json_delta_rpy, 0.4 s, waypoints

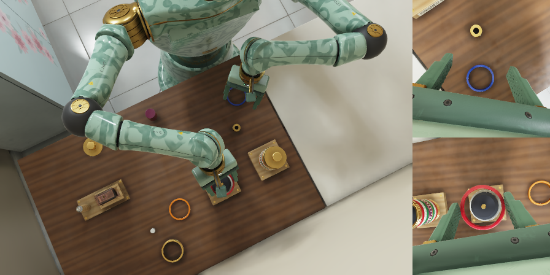R 631 -145 966, 47 8 -88, 18 -98 0, 68. L 410 5 908, 28 -24 -93, -64 -77 1, 86. Base. Camera 612 -190 1924, -13 5 -99, 36 93 0

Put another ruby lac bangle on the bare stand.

{"right": {"position": {"x": 0.7, "y": -0.5, "z": -24.6}, "rotation": {"roll": -0.1, "pitch": 0.1, "yaw": 0.0}, "grip": 0.50}, "left": {"position": {"x": 0.1, "y": 0.1, "z": -0.1}}, "base": {"forward": 0.2, "left": 0.1, "turn_left": 0.0}}
